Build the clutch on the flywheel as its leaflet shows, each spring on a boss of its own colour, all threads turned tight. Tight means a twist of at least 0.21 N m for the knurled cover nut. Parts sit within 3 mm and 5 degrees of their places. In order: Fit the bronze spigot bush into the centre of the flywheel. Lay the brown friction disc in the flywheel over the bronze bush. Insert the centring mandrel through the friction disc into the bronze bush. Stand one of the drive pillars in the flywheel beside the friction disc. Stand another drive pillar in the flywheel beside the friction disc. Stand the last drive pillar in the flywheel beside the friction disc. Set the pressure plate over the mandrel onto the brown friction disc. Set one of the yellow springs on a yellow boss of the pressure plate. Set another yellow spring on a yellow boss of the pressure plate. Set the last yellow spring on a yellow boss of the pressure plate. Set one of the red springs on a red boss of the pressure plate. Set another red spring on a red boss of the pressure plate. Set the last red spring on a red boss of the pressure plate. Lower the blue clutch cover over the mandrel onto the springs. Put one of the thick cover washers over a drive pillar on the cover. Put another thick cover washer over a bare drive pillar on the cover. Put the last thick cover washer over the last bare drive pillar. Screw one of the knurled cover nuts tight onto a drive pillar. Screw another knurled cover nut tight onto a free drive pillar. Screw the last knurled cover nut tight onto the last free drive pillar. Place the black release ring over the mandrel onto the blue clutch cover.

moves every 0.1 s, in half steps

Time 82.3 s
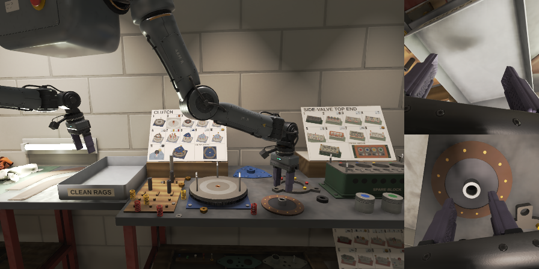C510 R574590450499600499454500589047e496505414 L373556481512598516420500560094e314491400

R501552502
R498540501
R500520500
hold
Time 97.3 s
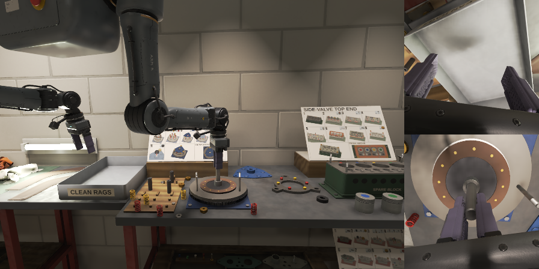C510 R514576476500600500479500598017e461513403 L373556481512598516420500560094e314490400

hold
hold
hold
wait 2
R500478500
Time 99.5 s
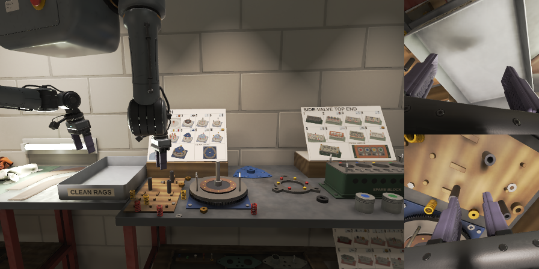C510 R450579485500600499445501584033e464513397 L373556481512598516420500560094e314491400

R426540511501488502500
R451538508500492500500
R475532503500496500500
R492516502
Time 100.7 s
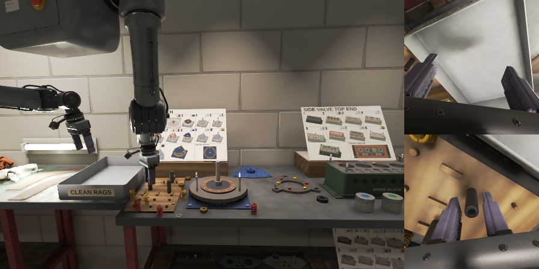C510 R438596487500600500440500580033e461513404 L373556481512598516420500560094e314490400

hold
R500500500
hold
hold
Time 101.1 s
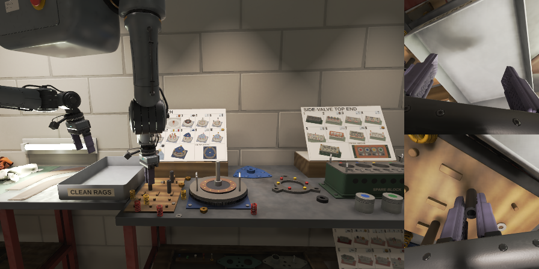C510 R438596487500600500440500580017e461513404 L373556481512598516420500560094e314490400

hold
hold
R502480499
R509456496
R528440489
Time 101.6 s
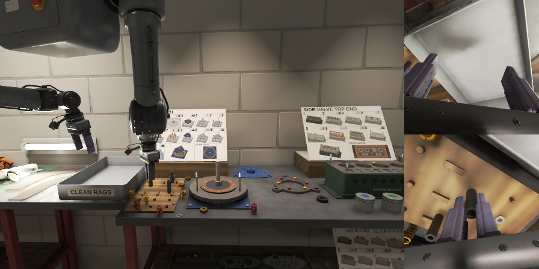C510 R440590486500600500440500580017e462513402 L373556481512598516420500560094e314491400

R544434481
R563440475
R578452468
R583460465
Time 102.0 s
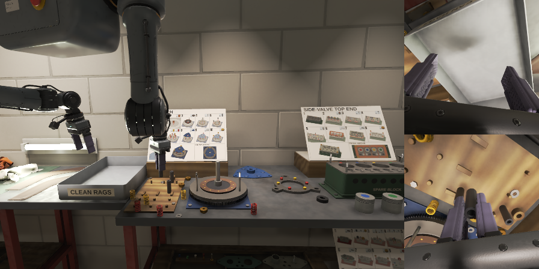C510 R455577480499600500440499580017e463512392 L373556481512598515420500560094e314491400

R583464465
R581464466
R583462465
R583462465
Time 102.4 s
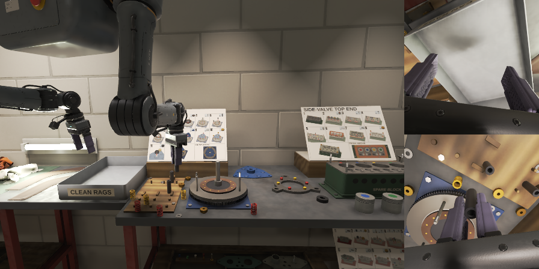C510 R473569472499600500440499580017e458511383 L373556481512598515420500560094e314491400

R583464465
R578470468
R571480473
R549500481
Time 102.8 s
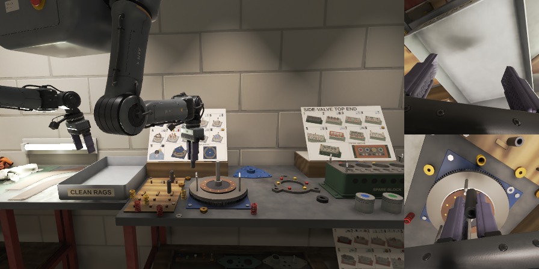C510 R489564465499600500440499580017e451510383 L373556481512598516420500560094e314490400

R526514490
R512512497
hold
hold
hold
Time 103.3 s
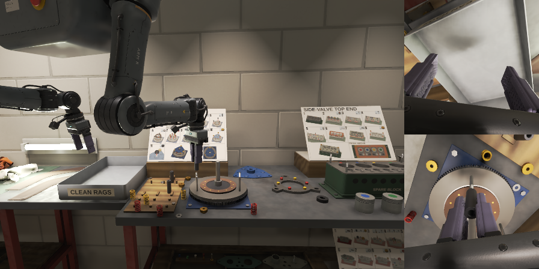C510 R492566464500600500440500580017e451510384 L373556481512598516420500560094e314490400

R498510501
R497520499
R499524498
R500528500
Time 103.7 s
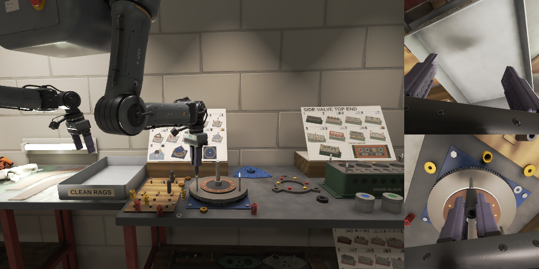C510 R491569464500600500440500580017e451510383 L373556481512598516420500560094e314491400

R501540502
R500552500
R500560500
R500558500
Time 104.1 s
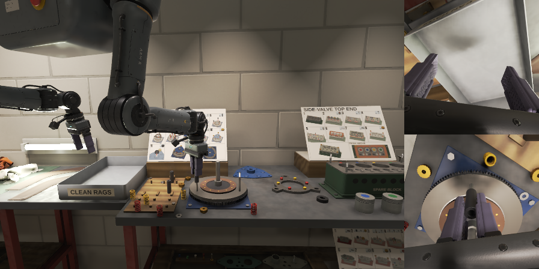C510 R491581464500600500440500580017e453510384 L373556481512598516420500560094e314491400

R500546500
R500532500
R500516500
hold
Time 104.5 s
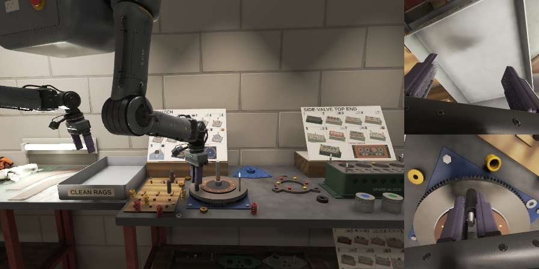C510 R491588464500600500440500580017e454511385 L373556481512598516420500560094e314490400

hold
R500500500499500498510
R500502500499500498509
hold
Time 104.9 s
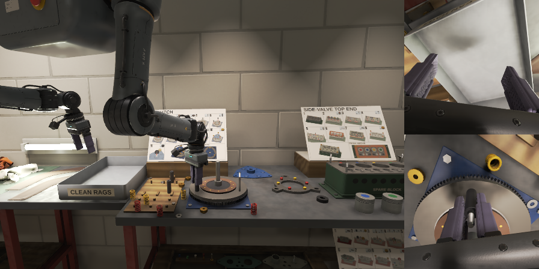C510 R492588464501600500440501580023e455511384 L373556481512598516420500560094e314490400

hold
hold
hold
hold
R500478500
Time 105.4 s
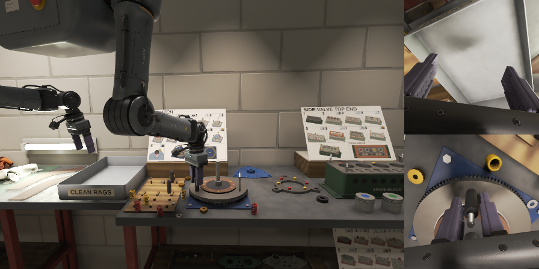C510 R491588464500600500440500580026e455511385 L373556481512598516420500560094e314491400

R500452500
R498428501
R493418508500500500507
R476434533
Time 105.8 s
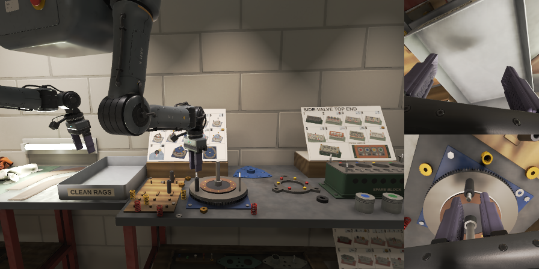C510 R490572466501600500440500580026e453510383 L373556481512598515420500560094e314491400

R458462560
R446496574
R444524577501500502500
R442534578
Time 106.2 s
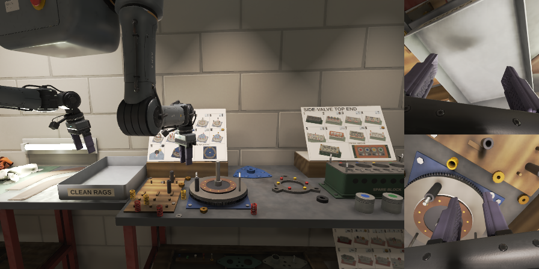C510 R478573482500600500440500580033e460512392 L373556481512598516420500560094e314490400

R442534578
R442534578
R444534577
R446534572
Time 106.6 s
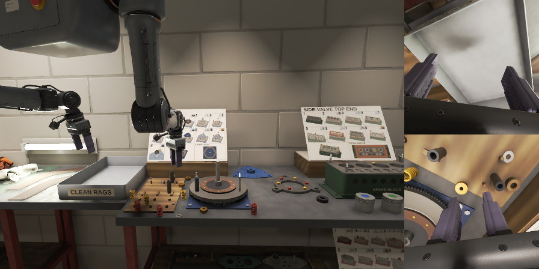C510 R466581499500600500440500580033e463513408 L373556481512598516420500560094e314490400

R454536562
R469532541
R483526521
R493516508
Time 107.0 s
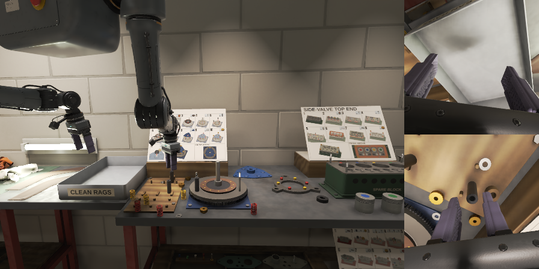C510 R460587507500600500440500580033e461512419 L373556481512598516420500560094e314490400

hold
hold
hold
R502520499
R504538500498500501500
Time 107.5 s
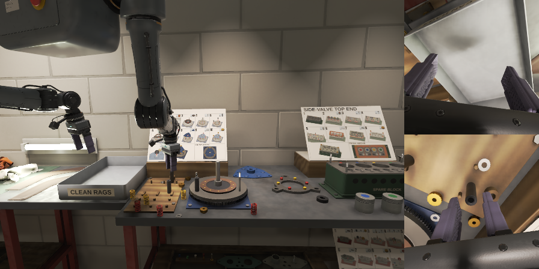C510 R460589507500600500440500580033e461511420 L373556481512598516420500560094e314490400

R503540501
R501532502e507498510
R499518498
hold
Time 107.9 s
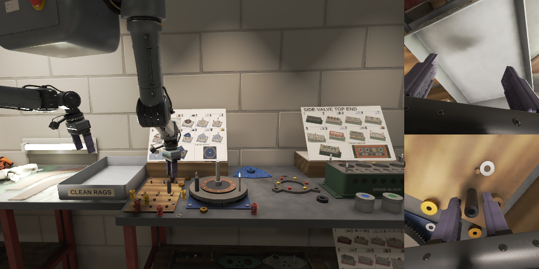C510 R460596507500600500440500580033e462511422 L373556481512598516420500560094e314491400

hold
R500500500500500500467
hold
R501502502
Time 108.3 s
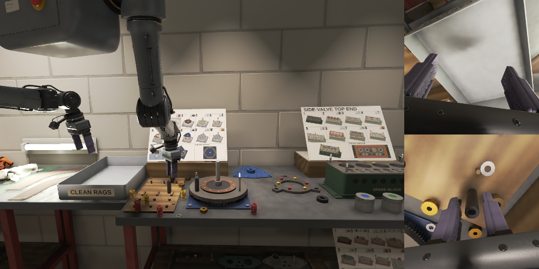C510 R460596507500600500440500580029e462511422 L373556481512598516420500560094e314491400

hold
hold
hold
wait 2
R504476498
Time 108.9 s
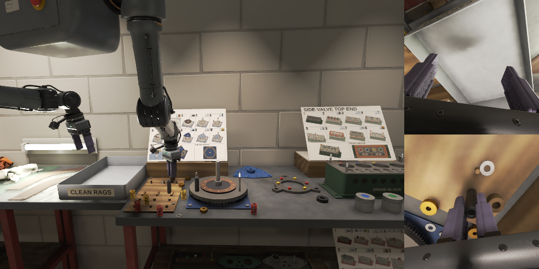C510 R460596508500600500440500580017e462511422 L373556481512598516420500560094e314491400

R512450497
R535432495
R559428494
R580436491
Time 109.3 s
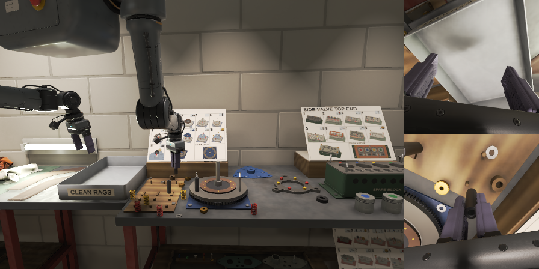C510 R467583507500600500440500580017e463512418 L373556481512598515420500560094e314491400

R594450489
R600458486
R600458488
R599458489
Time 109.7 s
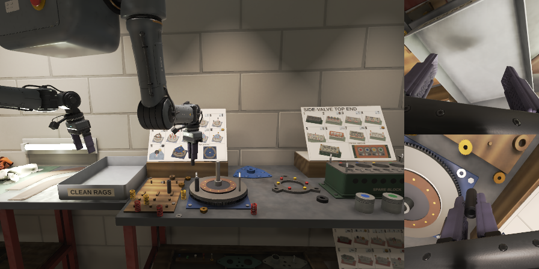C510 R489572504499600500440500580017e466512417 L373556481512598516420500560094e314491400

R599458489
R597462490
R589470491
R563492492
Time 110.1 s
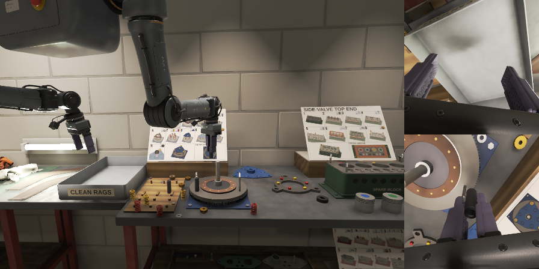C510 R510564501499600500440500580017e470511421 L373556481512598516420500560094e314491400

R538508495
R516510497
hold
hold
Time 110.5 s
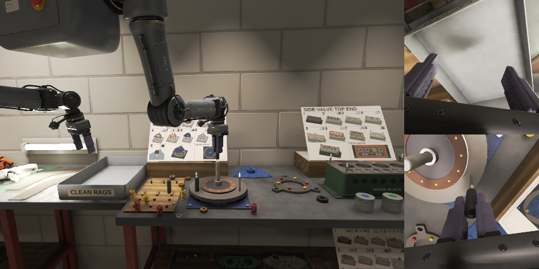C510 R515566501500600500440500580017e472511422 L373556481512598516420500560094e314491400

hold
R498510501
R501520502
R500524500
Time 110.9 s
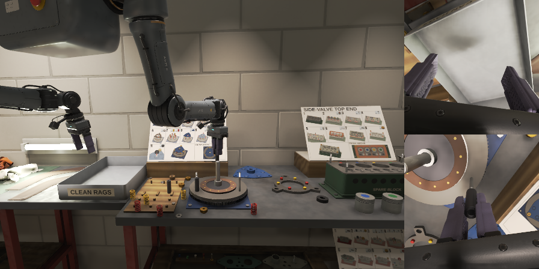C510 R515569501500600499440500580017e472511422 L373556481512598516420500560094e314491400

R500526500
R500540500
R501554502502500499500
R500560500
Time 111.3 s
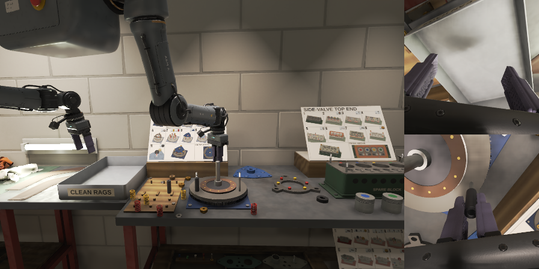C510 R515579501500600500440500580017e473510422 L373556481512598516420500560094e314491400

R498558501
R500546500
R500532500
R500516500
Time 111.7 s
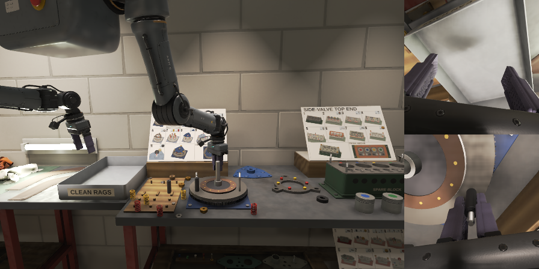C510 R515588501500600500440500580017e475510423 L373556481512598516420500560094e314491400

R501504502
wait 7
R501500502500500500510
R501500502500500500509
hold
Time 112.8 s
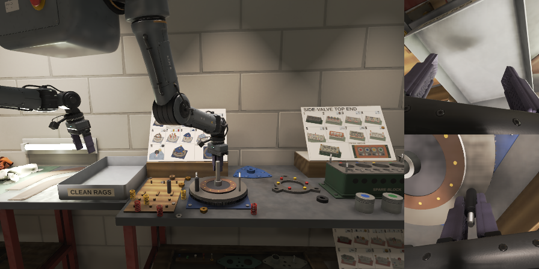C510 R515588501500600500440500580017e475510423 L373556481512598516420500560094e314491400

hold
hold
hold
R499502498
hold
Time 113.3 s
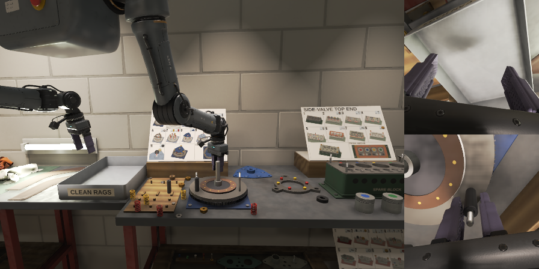C510 R515588501500600500440500580026e475510423 L373556481512598516420500560094e314491400

hold
hold
R500476500
R498448501
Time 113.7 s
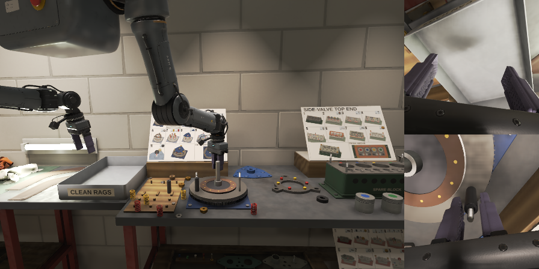C510 R515585501500600500440500580026e475510423 L373556481512598516420500560094e314491400

R495422498
R484412494500500500507
R453438480
R420474467
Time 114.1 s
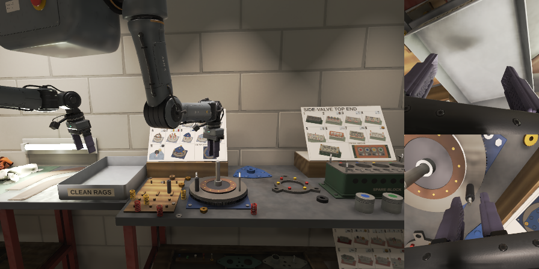C510 R508570498500600501440500580026e470512418 L373556482512598516420500560094e314491400

R405508459
R403526459
R404532461
R404534461
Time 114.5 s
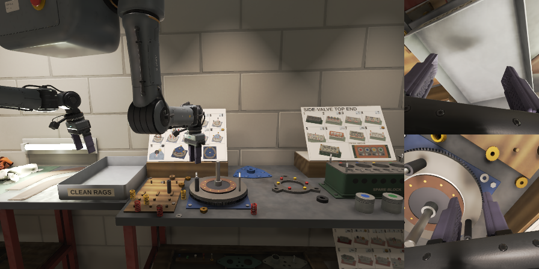C510 R487575489500600500440500580033e463513404 L373556481512598515420500560094e314491400

R406534460
R408534459
R411534462
R423536468
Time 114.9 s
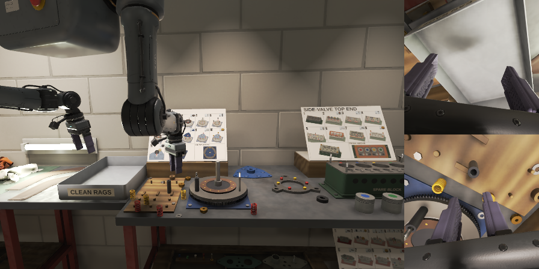C510 R467582481500600500440500580033e462512392 L373556481512598515420500560094e314491400

R448534478
R473530489
R488516497
R496504500
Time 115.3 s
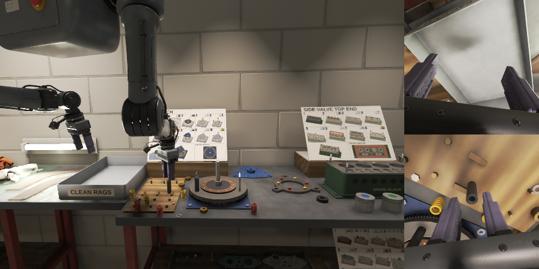C510 R461588478500600500440500580033e463512390 L373556481512598516420500560094e314491400

hold
hold
R500518500498498501500
R500538500
R501538502e506502513
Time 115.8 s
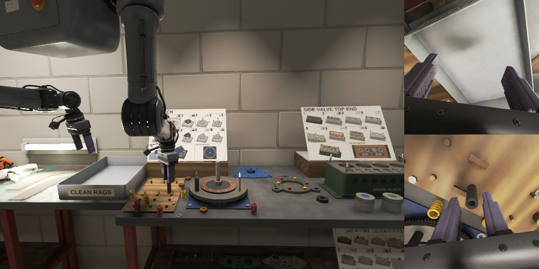C510 R461592478500600499439500579033e462512391 L373556481512598516420500560094e314491400

R502530499
R502518499
hold
hold
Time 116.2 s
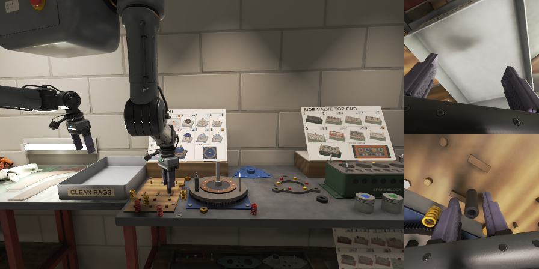C510 R461596478500600499439500579033e463512393 L373556481512598516420500560094e314491400

R502500499500500500467
hold
R500502500
hold
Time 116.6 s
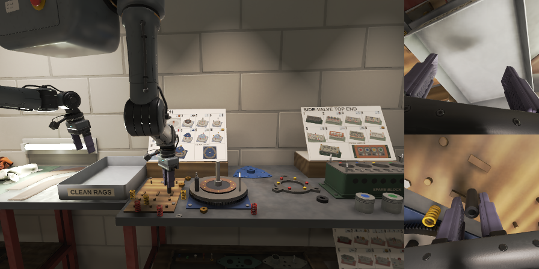C510 R461596478500600499439500579018e463512393 L373556481512598516420500560094e314491400

hold
hold
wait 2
R500478500
R502454499
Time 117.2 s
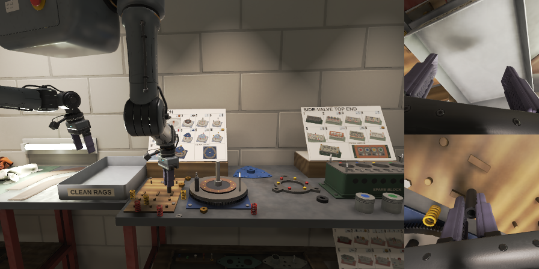C510 R461594478500600499439500579017e463512392 L373556481512598516420500560094e314491400

R516434497500504500500
R532424494500508500500
R556432487500512500500
R577450481500516500500
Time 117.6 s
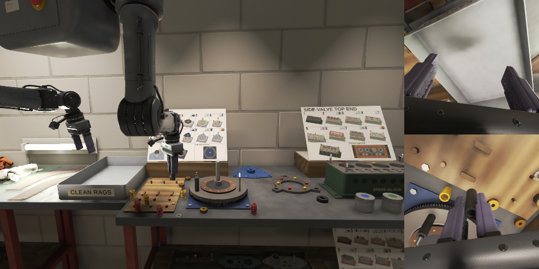C510 R468579477500600500444500583017e461512387 L373556481512598516420500560094e314491400

R590462480500518500500
R593468481499518498500
R593470481499518498500
R593470481500518500500
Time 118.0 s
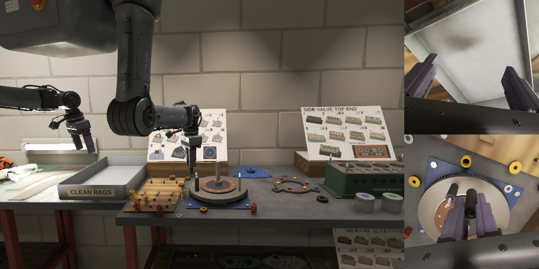C510 R488572472500600500456500590017e456511388 L373556481512598516420500560094e314491400

R593470481500520500500
R593472482499520498500
R595472482499518498500
R594470480500518500500
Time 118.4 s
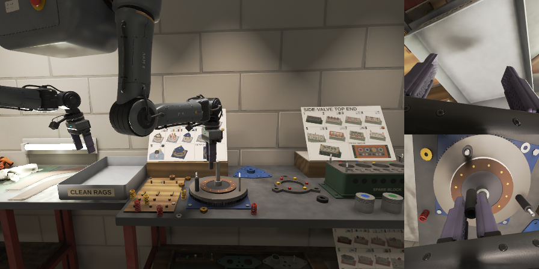C510 R509565468499600500469500595017e455512395 L373556481512598516420500560094e314491400

R594470478500520500500
R593474481499520498500
R583492483499516498500
R568510485500514500500
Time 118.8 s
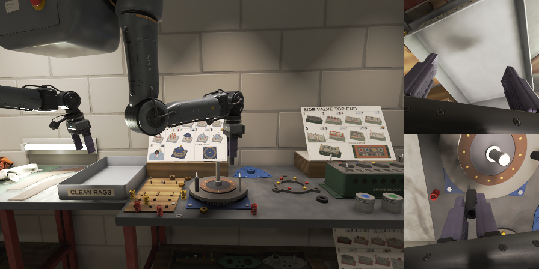C510 R529561463499600500483500599017e462513403 L373556481512598516420500560094e314491400

R540524490
R518528496499502498500
R504518498
hold
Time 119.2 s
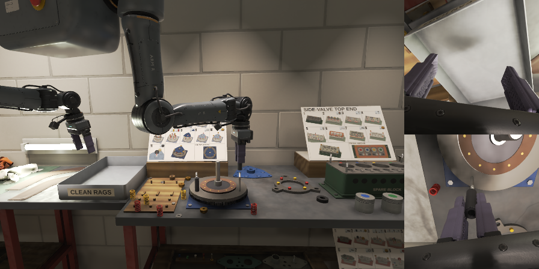C510 R535566462500600500487500599017e465513405 L373556481512598516420500560094e314491400

R498500501
hold
hold
hold
R501510502
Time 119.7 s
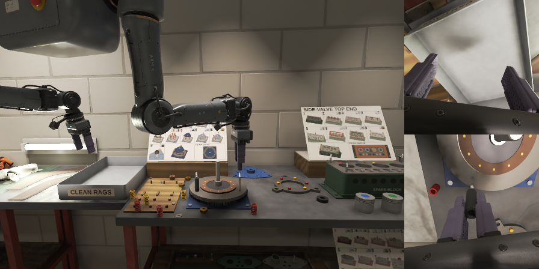C510 R535566462500600500487500599017e464513405 L373556481512598516420500560094e314491400

R503520501
R502524499
R502526499
R500540500
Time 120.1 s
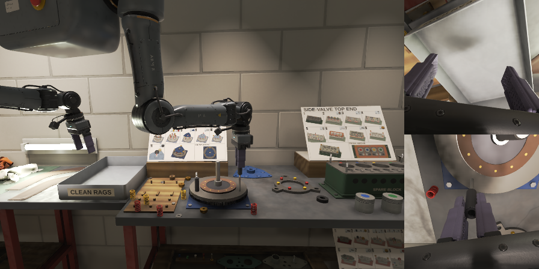C510 R535571462500600500487500599017e465513405 L373556481512598516420500560094e314491400

R500554500500502500500
R500558500
R500558500500500500500
R500546500
